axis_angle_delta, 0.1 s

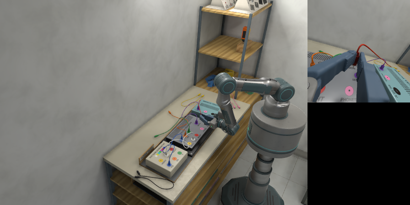R 509 36 184, 90 -43 -6, -43 -90 4, 8. Base. Camera 360 1611 1325, 26 -79 -55, -95 -30 -2

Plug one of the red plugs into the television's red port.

position: 0.9 5.7 -3.7; rotation: 0.13 -0.16 0.98 6.3; gripper: 0.6
base: 0.0 0.0 0.0
